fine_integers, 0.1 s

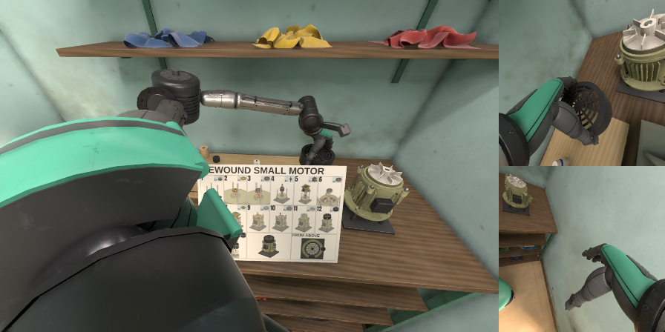R 259 -376 480, 0 0 -100, 99 14 0, 96, tips 15 -12 123, 21 106 124, 4 106 125, -13 107 122, -28 104 102. L 543 379 194, -1 -1 -100, -99 -16 1, 96, tips 15 12 122, 22 -115 118, 4 -114 122, -13 -110 120, -28 -105 102. Base. Head 57 39. Camera 50 72 582, 42 65 -63, 84 -55 -1
25891,-37594,48013,20638,23664,48,9600,1495,-1205,12306,2111,10566,12423,395,10633,12532,-1255,10669,12162,-2816,10436,10223,54274,37936,19416,23827,-20358,-19,9600,1529,1242,12203,2200,-11537,11796,392,-11445,12228,-1259,-11022,12021,-2824,-10516,10172,0,0,0,9927,6810

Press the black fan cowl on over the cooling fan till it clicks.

25900,-37607,48100,20638,23667,61,9600,1492,-1200,12307,2112,10562,12425,393,10631,12533,-1256,10666,12164,-2816,10434,10224,56376,33824,23187,22253,-22069,-29,9596,959,-2756,12304,2092,-8942,12494,533,-9222,12526,-1116,-9651,12360,-2819,-10521,10205,2,-2,-1,9915,6810
